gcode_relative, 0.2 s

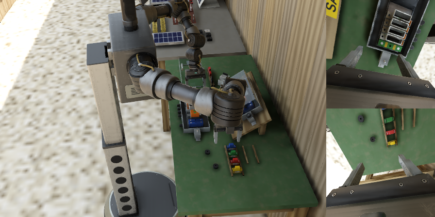R 396 -350 227, 0 0 -100, 99 -12 0, 89. L 394 212 94, -1 -31 -95, -100 4 0, 89. Base. Camera -2 -1370 1329, 9 76 -65, 98 -17 -5

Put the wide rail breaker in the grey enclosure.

T2 G91 G1 X43.9 Y28.4 Z6.2 A3.6 B-0.1 C8.2 S89.3
